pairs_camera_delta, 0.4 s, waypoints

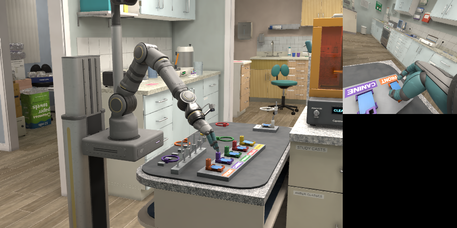R 159 121 1360, 43 90 10, 8 7 -99, 19, tips 13 17 105, 13 61 105, 5 37 62. Base. Camera 481, -1 -98 -19

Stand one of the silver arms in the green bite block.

position x=-2 y=-22 z=+24 rotation rx=-3.6 ry=-19.2 rz=-3.6 grip=-6 thumb thumb_x=+0 thumb_y=+6 thumb_z=-1 index index_x=+1 index_y=-7 index_z=-1 middle middle_x=+0 middle_y=+0 middle_z=-2 | base forward=+0 left=+0 turn_left=+0.0
